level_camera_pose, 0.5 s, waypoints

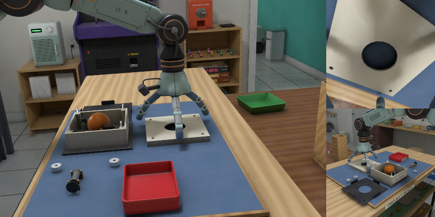R 10 361 839, -1 100 -4, -8 4 100, 142, tips 0 -105 130, 92 53 131, -92 53 131. Base. Camera 388, -2 35 94, 100 6 0
R503590460499600496492504600142t500500500i500500500m500500500 B500500500

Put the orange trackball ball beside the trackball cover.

R503586460499600496493504600142t500502502i497498502m503499502
